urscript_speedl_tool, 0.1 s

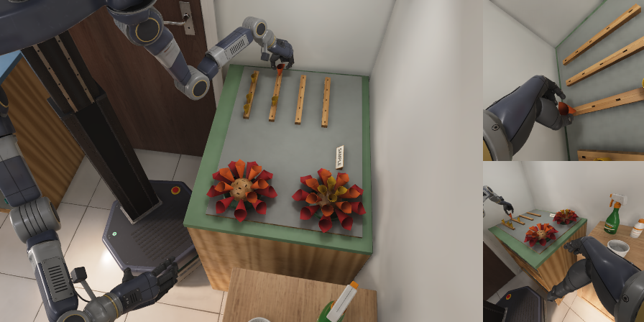R -274 892 290, -4 72 69, 98 -10 16, 96, tips 15 -12 123, 21 106 124, 4 106 125, -13 107 122, -28 104 102. L 116 979 1122, -4 98 18, -100 -3 -9, 22, tips 15 -21 125, 15 -73 125, 6 -43 74, -10 -41 66, -21 -39 60. Base. Camera 1066, -4 83 56, 100 5 0

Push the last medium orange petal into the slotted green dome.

speedl(in_tool([0.000, 0.000, 0.000, 0.00, 0.00, 0.00]), a=5) # right
rq_move(0) # right
set_thumb([0.000, 0.000, 0.000]) # right
set_index([0.000, 0.000, 0.000]) # right
set_middle([0.000, 0.000, 0.000]) # right
set_ring([0.000, 0.000, 0.000]) # right
set_little([0.000, 0.000, 0.000]) # right
speedl(in_tool([-0.037, 0.001, 0.055, 0.00, 0.00, 0.00]), a=5) # left
rq_move(196) # left
set_thumb([0.000, 0.000, 0.000]) # left
set_index([0.000, 0.000, 0.000]) # left
set_middle([0.000, 0.000, 0.000]) # left
set_ring([0.000, 0.000, 0.000]) # left
set_little([0.000, 0.000, 0.000]) # left
set_base([0.000, 0.000, 0.00])
